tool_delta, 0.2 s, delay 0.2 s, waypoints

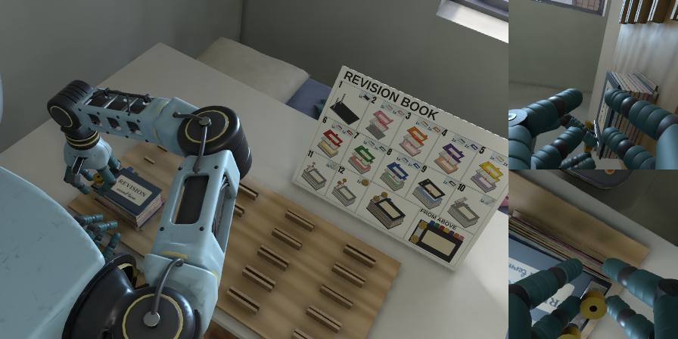R -258 807 611, 1 100 0, -100 1 6, 15, tips 19 -16 131, 19 16 131, -19 18 132, -19 -18 132. L -212 793 491, 53 10 85, 10 98 -18, 17, tips 19 17 131, 19 -16 131, -19 -16 131, -19 16 131. Base. Camera 897, 7 77 64, 100 -9 0

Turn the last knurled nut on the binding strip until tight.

R492515501500500617501t500500500i500500500m500493497r500506498 L501500500501500501501t500500500i500500500m500500500r500500500 B500500500
